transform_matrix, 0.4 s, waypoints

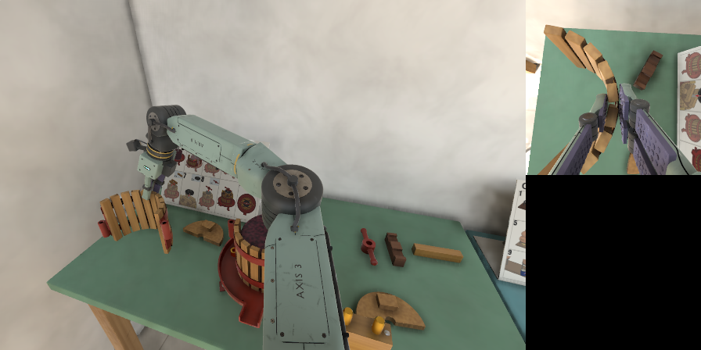R 708 515 211, -2 44 -90, 100 4 0, 14. Base. Camera 242 27 615, 82 26 -51, 30 -95 0
matrix: -0.036 0.999 -0.016 0.708 0.898 0.040 0.438 0.515 0.438 0.001 -0.899 0.211; gripper: 0.014
base: 0.000 0.000 0.000

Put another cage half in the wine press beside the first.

matrix: -0.025 1.000 -0.008 0.817 0.899 0.026 0.437 0.399 0.437 0.004 -0.899 0.240; gripper: 0.000
